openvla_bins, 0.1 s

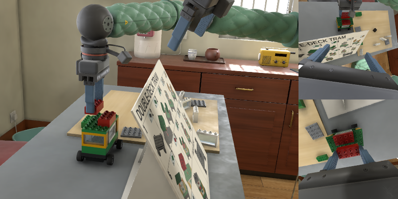R -142 11 917, -5 95 30, -16 29 -94, 62. L 82 -134 745, -37 70 62, 55 -37 75, 110. Base. Camera 440, 5 -95 -30

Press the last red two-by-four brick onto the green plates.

128 128 128 128 128 128 117 128 128 128 128 128 128 255 128 128 128
